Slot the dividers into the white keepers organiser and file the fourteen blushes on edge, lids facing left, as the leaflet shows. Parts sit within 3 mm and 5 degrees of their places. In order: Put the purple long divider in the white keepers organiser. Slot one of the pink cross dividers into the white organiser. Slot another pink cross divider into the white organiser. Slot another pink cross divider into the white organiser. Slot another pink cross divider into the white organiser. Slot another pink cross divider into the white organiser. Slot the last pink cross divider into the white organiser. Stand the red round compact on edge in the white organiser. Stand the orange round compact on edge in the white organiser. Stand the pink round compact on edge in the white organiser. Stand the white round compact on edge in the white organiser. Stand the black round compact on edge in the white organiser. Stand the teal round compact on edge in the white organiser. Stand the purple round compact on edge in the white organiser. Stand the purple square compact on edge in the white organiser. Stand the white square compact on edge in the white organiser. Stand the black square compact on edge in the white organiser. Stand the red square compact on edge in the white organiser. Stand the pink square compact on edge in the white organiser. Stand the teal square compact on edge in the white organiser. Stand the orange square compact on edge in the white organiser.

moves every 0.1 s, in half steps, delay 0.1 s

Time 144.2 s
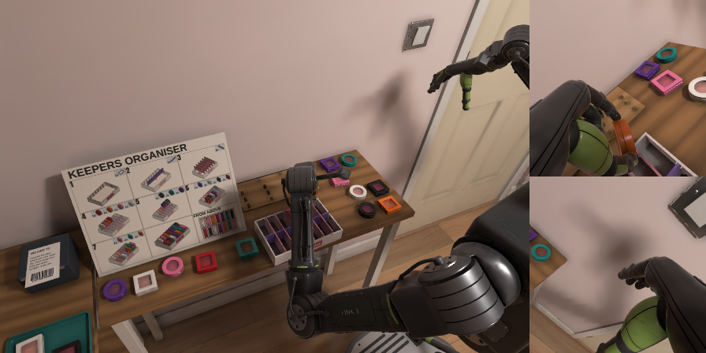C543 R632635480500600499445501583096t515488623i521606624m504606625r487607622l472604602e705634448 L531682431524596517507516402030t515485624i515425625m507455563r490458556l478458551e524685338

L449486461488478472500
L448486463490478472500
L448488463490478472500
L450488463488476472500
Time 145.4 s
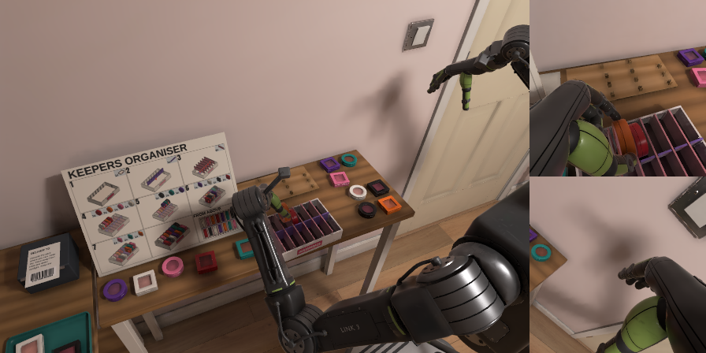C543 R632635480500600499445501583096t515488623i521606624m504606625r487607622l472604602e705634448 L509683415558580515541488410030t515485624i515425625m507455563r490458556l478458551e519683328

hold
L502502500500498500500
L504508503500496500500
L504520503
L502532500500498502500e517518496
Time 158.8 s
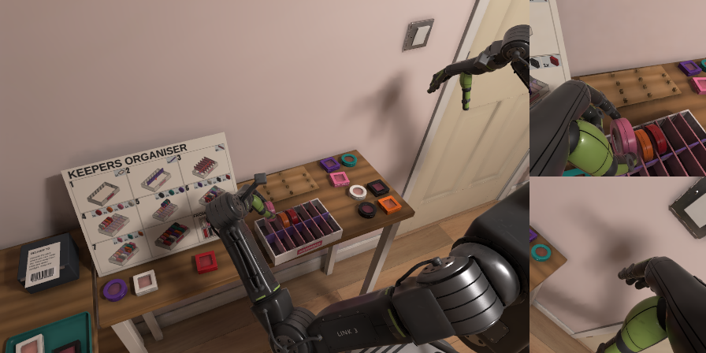C543 R632635480500600499445501583096t515488623i521606624m504606625r487607622l472604602e705634448 L500679410563575520539492408030t515485624i515424625m507455563r490457556l478458551e514679324

L517524506498494488500
L506528501
L500518498
hold
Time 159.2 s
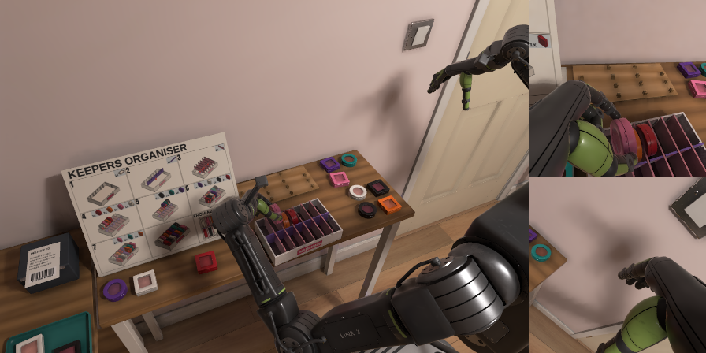C543 R632635480500600499445501583096t515488623i521606624m504606625r487607622l472604602e705634448 L503684412568570522542487410030t515485624i515424625m507455563r490457556l478458551e517682324

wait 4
L501498496
hold
L500498498
hold
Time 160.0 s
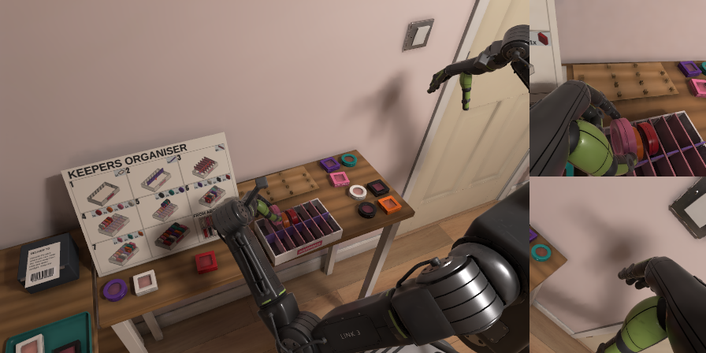C543 R632635479500600499445501583096t515488623i521606624m504606625r487607622l472604602e705634448 L503684412568570522542487410030t515485624i515424625m507455563r490457556l478458551e518683323

hold
L500504500
L500510500500500498500
L500520500498500498500
L500528500498500498500
L500534500
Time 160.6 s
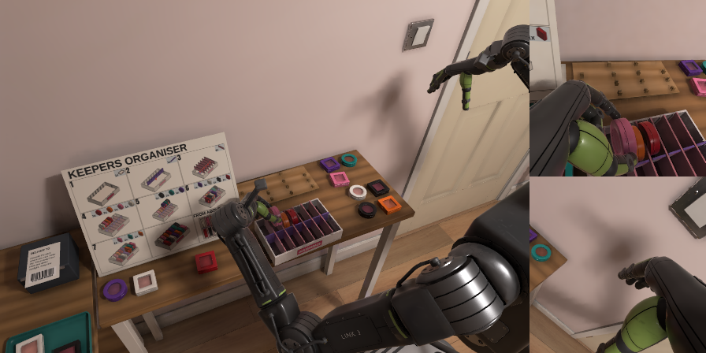C543 R632635480500600499445501583096t515488623i521606624m504606625r487607622l472604602e705634448 L503687412569569521541487410030t515485624i515424625m507455563r490457556l478458551e518683324

L500532500
L500524498
L502514498
hold
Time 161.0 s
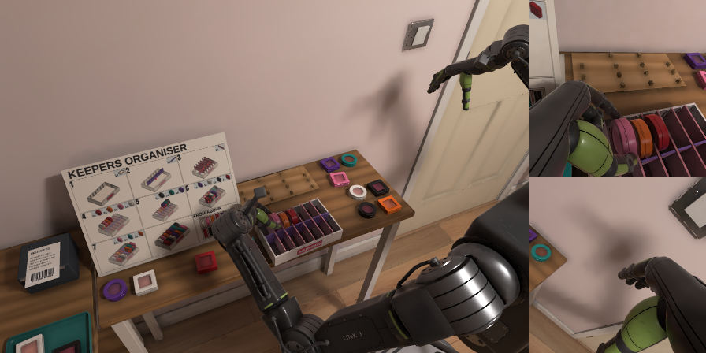C543 R632635480500600499445501583096t515488623i521606624m504606625r487607622l472604602e705634448 L503694412569569521541486410030t515485624i515424625m507455563r490457556l478458551e520685323

hold
L500498498
hold
Lt501489499i501511498
Lt501492499i501508499
Lt500494499i500507499m500500501r500500501l500500501
Lt500495500i500505500m500500503r500501502l501501502
Lt500495500i500504500m500500504r500501503l501501503
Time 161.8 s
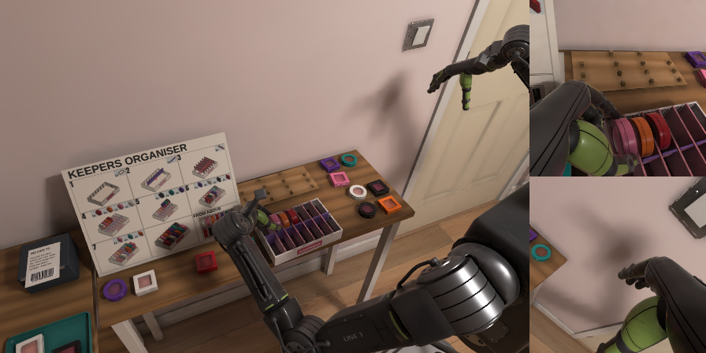C543 R632635480500600499445501583096t515488623i521606624m504606625r487607622l472604602e705634448 L503695412569569521541486410031t515486624i515424625m507455563r490457556l478458551e520685323

Lt500496500m500501504r500501503l501501503
Li500503500m500501503r500501503l500501503
Lt500497500i500502500l500500501
Lt500499500i500501500m500499499r500500499l500500499
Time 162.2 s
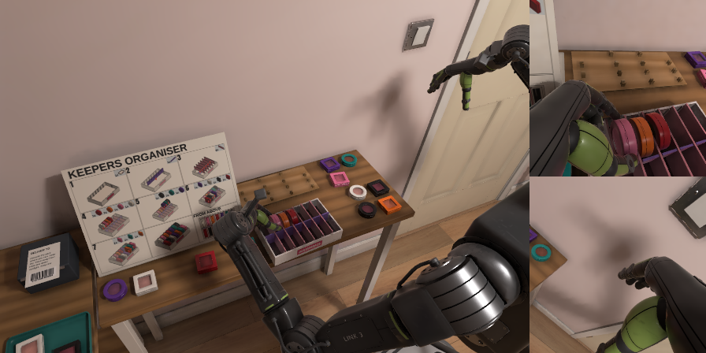C543 R632635479500600499445501583096t515488623i521606624m504606625r487607622l472604602e705634448 L503695412569569521541486410031t515486625i515424626m507456567r490458560l479460554e520685323

Lt500501500i500499500m500499498
Lt500503500i500496500
Lt500504500i500495500
Lt500501500
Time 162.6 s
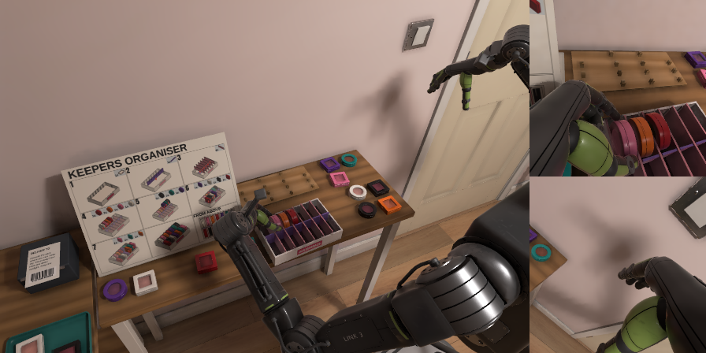C543 R632635479500600499445501583096t515488623i521606624m504606625r487607622l472604602e705634448 L503695412569569521541486410033t515488625i515424626m506455566r490458559l478460554e520685323

Li500495500
hold
Li499497500
Li500498500m500501503r500500502l500500502
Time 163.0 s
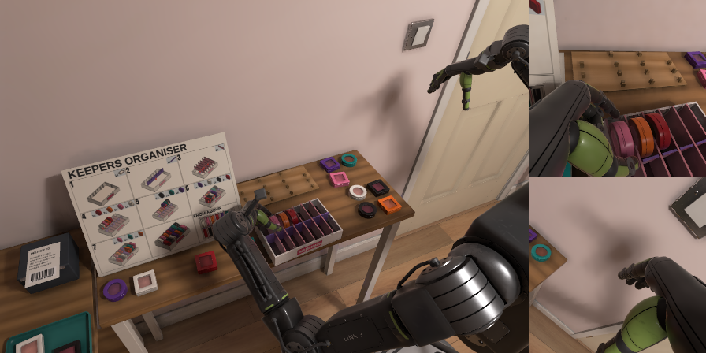C543 R632635480500600499445501583096t515488623i521606624m504606625r487607622l472604602e705634448 L503695412569569521541486410037t515489625i515419626m507456566r490458559l478460554e520685323

Li500499500m500501505r500501504l501501503
Li501500500m500500506r500501505l501502503
Lt500499500m500500505r500501504l501501503
L500496498i500501500l500500502
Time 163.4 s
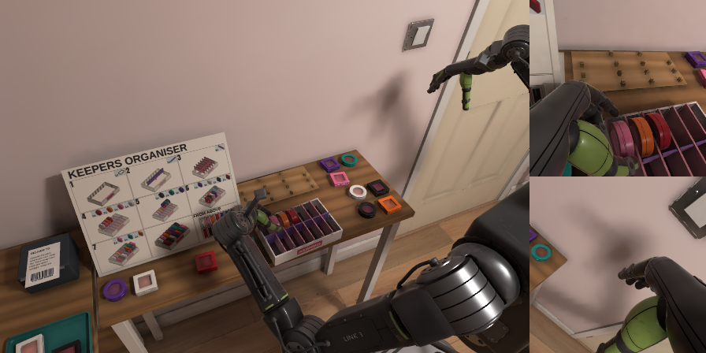C543 R632635479500600499445501583096t515488623i521606624m504606625r487607622l472604602e705634448 L503695412569569521541486410037t515489625i515417626m507456572r490460563l479461557e520685323

L500492498r500500502
L500482498l500500501
L502464500l500500501
L504452503502502502500t500501500i500499500
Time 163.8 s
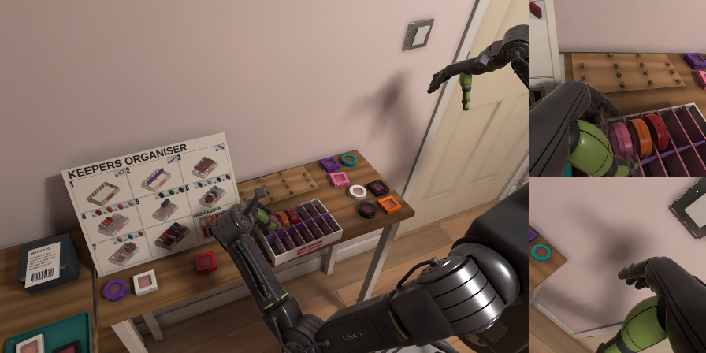C543 R632635480500600499445501583096t515488623i521606624m504606625r487607622l472604602e705634448 L503692412569569521541486410036t515488625i515418626m506457574r490460566l479461559e520685323

L513462506507510511500
L525478509513518522500
L535490513517520526500
L538494515517522524500t500501500i500499500
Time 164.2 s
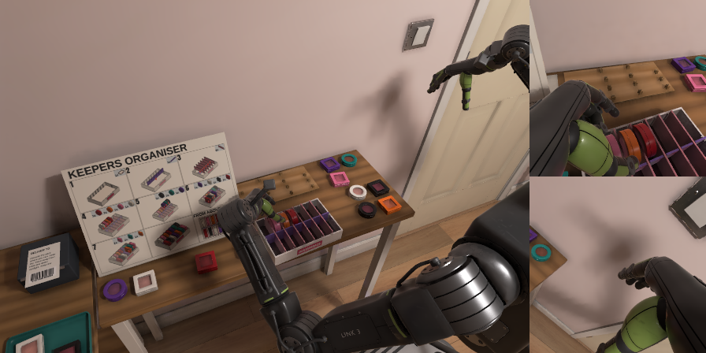C543 R632635480500600499445501583096t515488623i521606624m504606625r487607622l472604602e705634448 L506686414563575520534496406037t515489625i515417626m506457574r490460566l479461559e518683324

L542494518515522524500
L542492518515522524500t500502500i500499500
L540494515517522526500
L540494515517520526500i500498500
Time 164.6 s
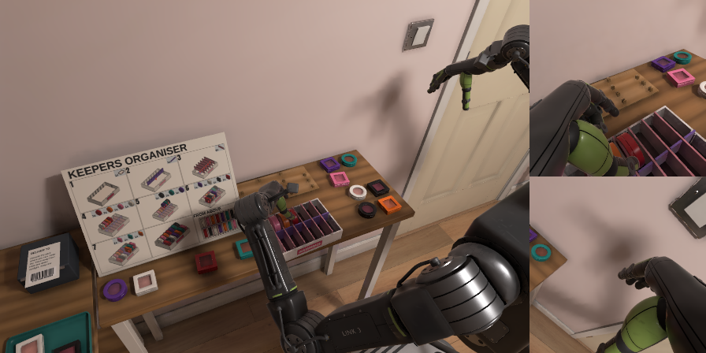C543 R632635480500600499445501583096t515488623i521606624m504606625r487607622l472604602e705634448 L515685418551584520517512402039t515490625i515416626m506457574r490460566l479461559e520685325

L542494516517520524500
L542494516517522524500t500501500
L542496516515522524500
L541496513515522524500t500502500i500499500
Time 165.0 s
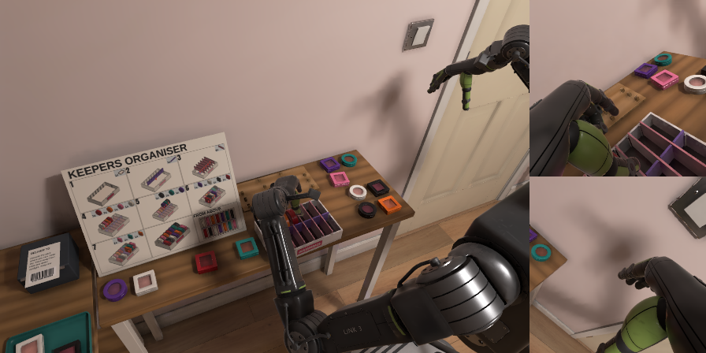C543 R632635480500600499445501583096t515488623i521606624m504606625r487607622l472604602e705634448 L523684422537590523498526403040t515491625i515415626m506457574r490460566l479461559e522687327

L541498513517522524500e515510510
L542498516517522526500i500499500
L542500516515520526500
L541500513517520524500t500501500i500499500
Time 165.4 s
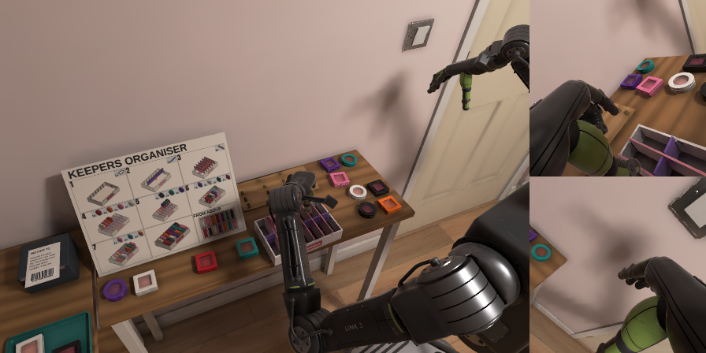C543 R632635480500600499445501583096t515488623i521606624m504606625r487607622l472604602e705634448 L532684427523593529476534409042t515493625i515414626m506457574r490460566l479461559e525688329

L541502513517522524500
L541504513515522524500
L541504513515522524500
L541504513517522524500
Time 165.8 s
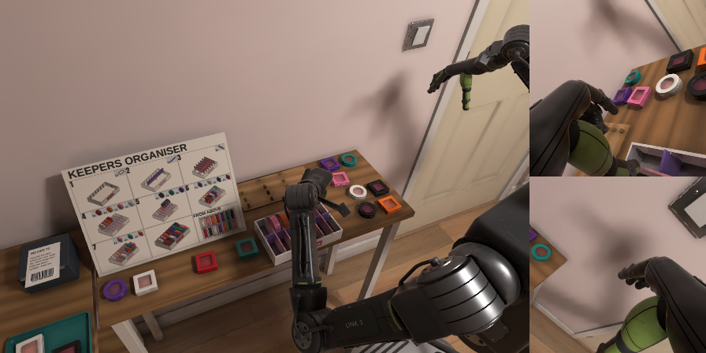C543 R632635480500600499445501583096t515488623i521606624m504606625r487607622l472604602e705634448 L540685430510592537455538419043t515493625i515413626m506457574r490460566l479461559e526689331

L539506513517522526500
L539508513517522526500
L539508513517520524500
L541510513515520524500
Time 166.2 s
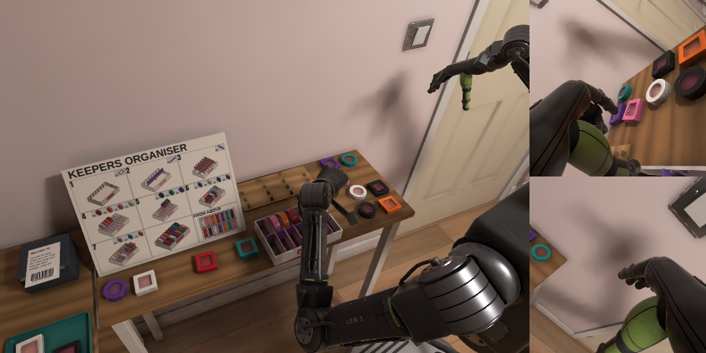C543 R632635480500600499445501583096t515488623i521606624m504606625r487607622l472604602e705634448 L548687434499588547435536433043t515493625i515413626m506457574r490460566l479461559e528690332

L541510513515522524500
L539510513517522524500
L537512513517522524500
L539512513517522524500
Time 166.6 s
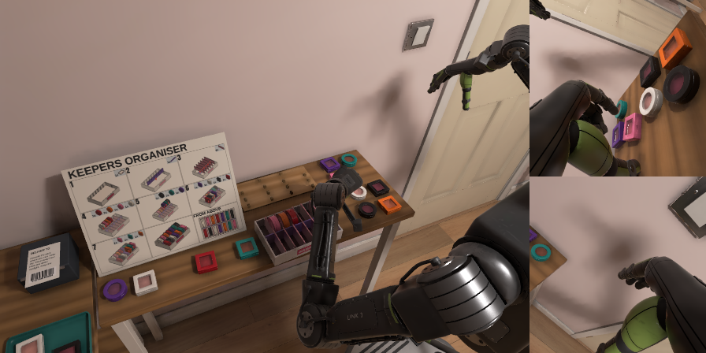C543 R632635480500600499445501583096t515488623i521606624m504606625r487607622l472604602e705634448 L557689438491581558420529448043t515493625i515413626m506457574r490460566l479461559e529691334

L539512513517522524500e513504512
L539514513515522526500
L539514513515520526500
L537512513517520524500
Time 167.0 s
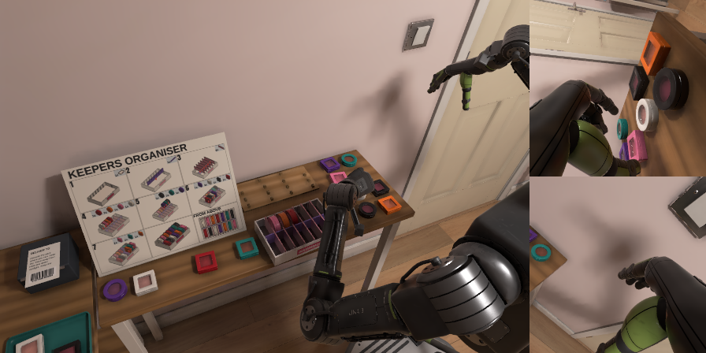C543 R632635480500600499445501583096t515488623i521606624m504606625r487607622l472604602e705634448 L565692443487571569408516465043t515493625i515413626m506457574r490460566l479461559e531691337

L537512513515522524500
L533512512513520522500
L523508507510514515500
L516504502507508509500
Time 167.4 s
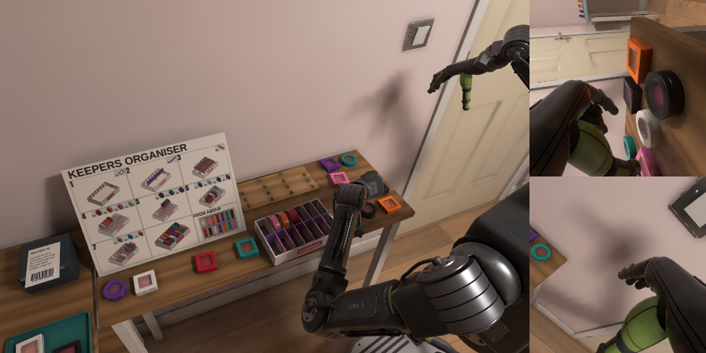C543 R632635480500600499445501583096t515488623i521606624m504606625r487607622l472604602e705634448 L573695446486561578402503480043t515493625i515413626m506457574r490460566l479461559e532691340

L506500501503504504500
hold
hold
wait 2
L498510502502504500500
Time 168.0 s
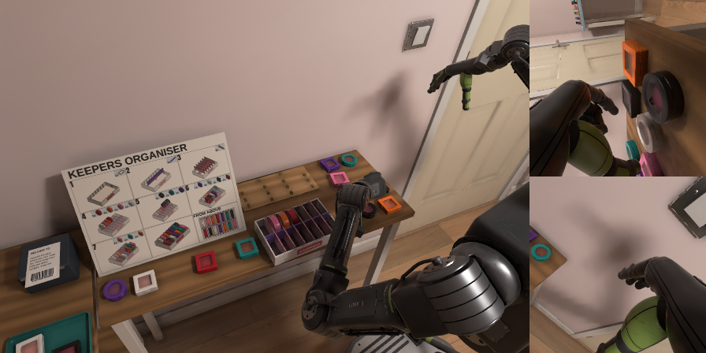C543 R632635480500600499445501583096t515488623i521606624m504606625r487607622l472604602e705634448 L574695447486559579401500483043t515493625i515413626m506457574r490460566l479461559e532691341

L495524505502506500500
L496536503500504500500
L496538501500504500500
L498530500
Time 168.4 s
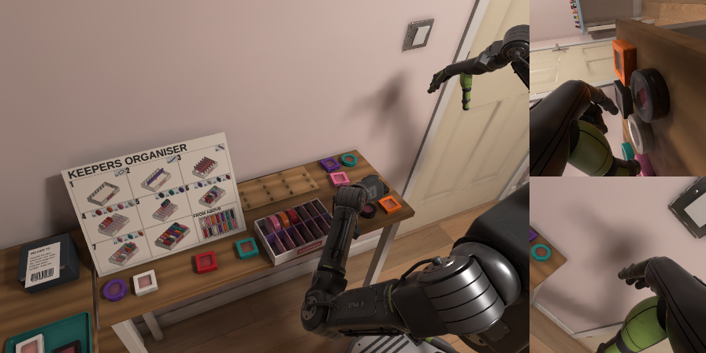C543 R632635480500600499445501583096t515488623i521606624m504606625r487607622l472604602e705634448 L574700448488559580401500486043t515493625i515413626m506457574r490460566l479461559e532691340

L500520498
hold
hold
L498498498
